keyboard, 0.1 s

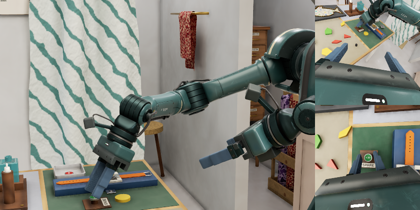R -150 396 1032, -47 85 -25, -48 0 88, 33. L 125 272 912, -71 48 52, 56 -8 83, 110. Base. Camera 433, 0 19 98, 100 1 0

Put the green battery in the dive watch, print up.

R> f1
